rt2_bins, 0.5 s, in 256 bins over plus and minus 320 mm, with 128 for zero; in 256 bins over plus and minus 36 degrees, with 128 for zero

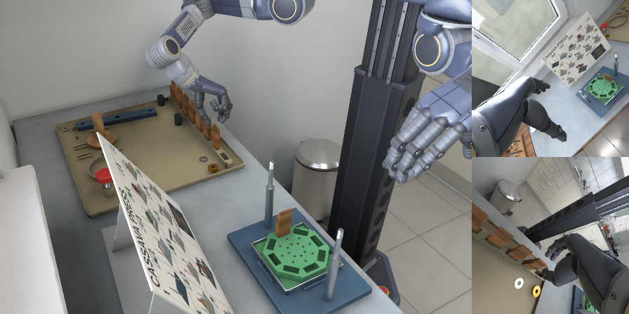R 317 -259 119, 6 25 -97, -97 24 0, 25, tips 15 27 124, 23 67 125, 7 67 125, -10 40 66, -21 39 59. L 446 372 392, 0 0 -100, -88 48 0, 96, tips 15 12 123, 21 -106 124, 4 -106 125, -13 -107 122, -28 -104 102. Base. Camera 944 539 725, -54 -61 -59, -75 67 -1

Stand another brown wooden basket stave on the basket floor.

0 128 129 123 128 128 130 188 128 128 128 128 128 128 128 128 128 128 128 128 128 128 128 128 128 128 128 128 128 0 128 128 128 128 128 128 128 128 128 128 128 128 128 128 128 128 128 128
